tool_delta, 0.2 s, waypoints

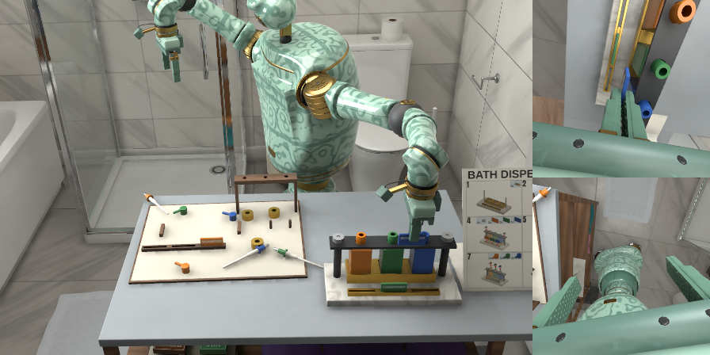R -326 709 1799, 0 100 0, -39 0 92, 110. L 307 840 1090, -1 100 7, 2 -7 100, 4. Base. Camera 1032, -2 53 85, 100 3 0

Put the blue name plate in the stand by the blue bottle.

R501500500500500500500 L467486538500499500496 B500500500
